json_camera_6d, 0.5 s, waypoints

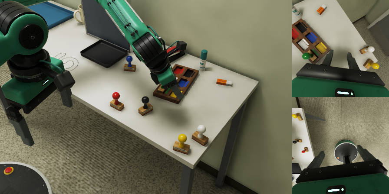R -200 46 609, 1 75 67, -45 60 -66, 110. L 110 -23 1020, 50 60 63, 16 65 -74, 46. Camera 774, -1 -75 -67
{"right": {"position": [-0.200, 0.046, 0.609], "rotation": [0.892, 0.294, -0.344, -0.453, 0.597, -0.662], "gripper": 0.110}, "left": {"position": [0.110, -0.023, 1.020], "rotation": [0.850, -0.475, -0.228, 0.163, 0.647, -0.745], "gripper": 0.046}}

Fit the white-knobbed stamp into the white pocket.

{"right": {"position": [-0.200, 0.046, 0.609], "rotation": [0.892, 0.294, -0.345, -0.453, 0.598, -0.661], "gripper": 0.110}, "left": {"position": [0.162, 0.070, 0.931], "rotation": [0.608, -0.784, 0.128, 0.704, 0.457, -0.544], "gripper": 0.046}}
